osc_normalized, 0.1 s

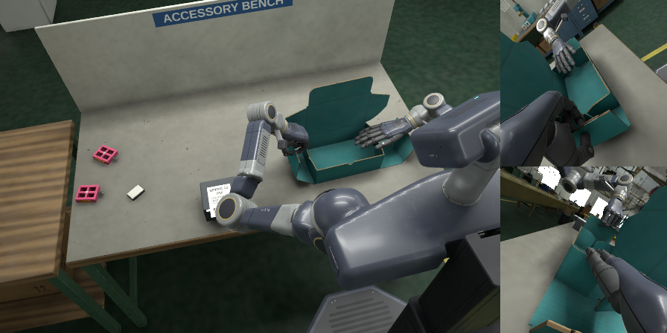R 504 -140 15, -14 40 -91, 4 92 40, 28, tips 50 105 75, 26 143 97, 4 153 102, -17 145 97, -40 123 85. L 507 176 107, 0 6 -100, -9 99 6, 0, tips 18 -33 107, 20 -48 106, 6 -45 73, -10 -41 63, -21 -40 57. Base. Camera -312 444 1172, 60 -8 -79, -22 -97 -6

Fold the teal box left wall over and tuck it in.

[0.000, 0.000, 0.000, 0.000, 0.000, 0.000, 0.38, 0.000, 0.000, 0.000, 0.000, 0.000, 0.000, 0.000, 0.000, 0.000, 0.000, 0.000, 0.000, 0.000, 0.000, 0.000, 0.005, -0.077, 0.032, 0.036, -0.001, -0.007, 1.00, 0.000, 0.000, 0.000, 0.001, 0.005, -0.008, -0.001, -0.010, 0.001, 0.000, -0.002, -0.008, 0.005, -0.006, -0.009, 0.000, 0.000, 0.000]
